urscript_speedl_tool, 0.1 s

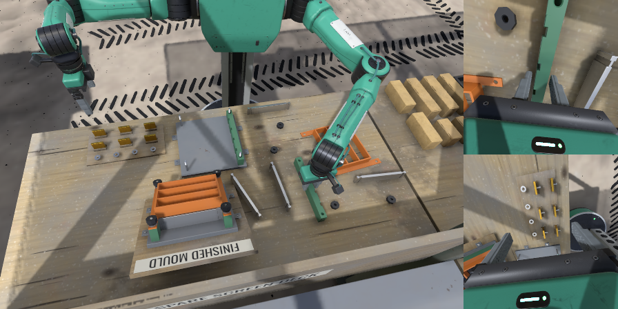R -445 675 646, 0 100 0, -19 0 98, 110. L 295 915 454, 0 100 0, -97 0 -23, 33. Base. Camera 953, 1 84 54, 100 -1 0

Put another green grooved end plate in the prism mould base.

speedl(in_tool([0.000, 0.000, 0.000, 0.00, 0.00, 0.00]), a=5) # right
rq_move(0) # right
speedl(in_tool([-0.003, -0.002, 0.028, 0.00, 0.00, 0.00]), a=5) # left
rq_move(179) # left
set_base([0.000, 0.000, 0.00])
